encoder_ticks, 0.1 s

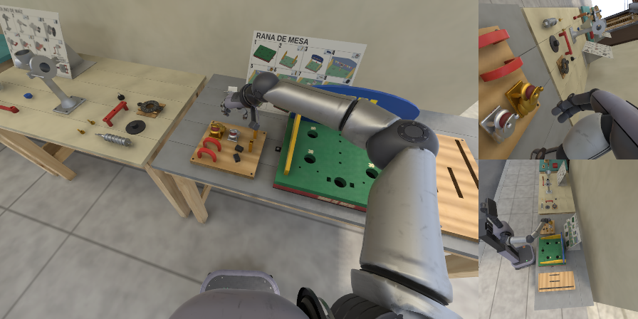R joints 102 26 76 79 -85 -39 -23, 620 30 91, 36 -9 -93, 34 94 4, 48, tips 12 9 105, 20 70 106, 5 69 105, -9 34 55. Torso joints 716. Base. Camera 124 1 528, 58 2 -82, 3 -100 0
3204,2347,2909,2951,1086,1602,1788,48,12,9,105,20,70,106,5,69,105,-9,34,55,716,0,0,2048

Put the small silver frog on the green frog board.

3131,2309,2879,2905,1064,1664,1714,48,12,9,105,20,70,106,5,69,105,-9,34,55,714,0,0,2048
